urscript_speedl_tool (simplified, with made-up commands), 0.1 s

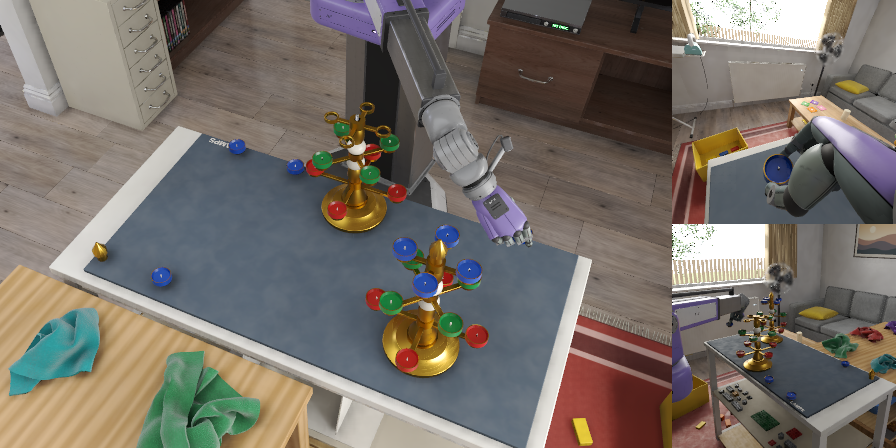R 370 1016 853, 46 87 19, 38 0 -93, 17, tips 15 19 122, 15 70 123, 7 32 70, -8 29 65, -17 31 57. Base. Camera 1163, 0 76 65, 100 0 0

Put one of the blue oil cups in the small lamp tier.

speedl(in_tool([-0.067, -0.164, -0.199, 0.00, 0.00, 0.00]), a=5)
rq_move(248)
set_thumb([0.000, 0.000, 0.000])
set_index([0.000, 0.000, 0.000])
set_middle([0.000, 0.000, 0.000])
set_ring([0.000, 0.000, 0.000])
set_little([0.000, 0.000, 0.000])
set_base([0.000, 0.000, 0.00])
